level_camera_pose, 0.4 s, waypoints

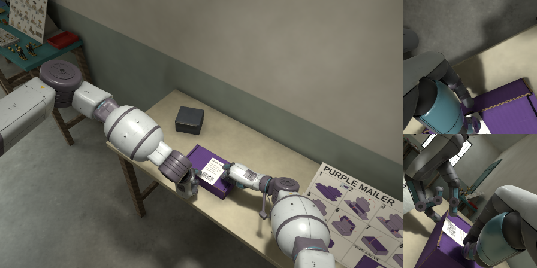R 124 922 589, -39 81 44, -70 -58 43, 0, tips 21 51 153, 25 67 156, 9 54 90. L 12 936 592, 50 54 68, 17 -83 54, 8, tips 21 -38 153, 24 -78 155, 9 -55 93. Base. Camera 1809, 2 75 66, 100 -3 0
R531731397461581544430442543000t500500500i500500500m500500500 L503734398550554568517417554008t500500500i500500500m500500500 B500500500

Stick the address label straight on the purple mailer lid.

R531732397461581544430443543000t502516493i504480492m500500494 Lm500501499
